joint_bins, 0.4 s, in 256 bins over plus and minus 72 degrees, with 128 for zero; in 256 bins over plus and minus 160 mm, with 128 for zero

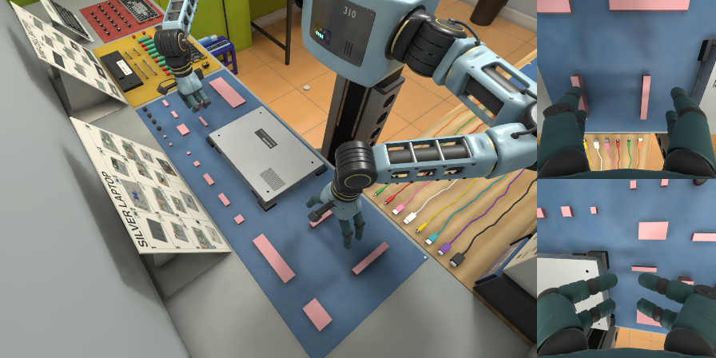R joints 90 61 -102 105 -85 73 -46, 455 -236 87, -3 17 -98, -3 -98 -17, 22, tips 19 -17 109, 19 21 110, -19 21 110, -19 -21 110. L joints 107 77 -116 118 -91 79 -51, 405 322 111, 1 0 -100, -4 -100 0, 112, tips 19 66 131, 19 -66 131, -19 -66 131, -19 66 131. Torso joints 689. Base. Camera 703 467 750, -33 -44 -84, -78 62 -2

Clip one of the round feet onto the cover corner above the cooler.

130 119 124 104 131 133 114 25 128 130 127 128 126 127 128 126 127 128 129 127 128 128 128 128 128 128 128 255 128 128 128 128 128 128 128 128 128 128 128 128 128 128 128 128
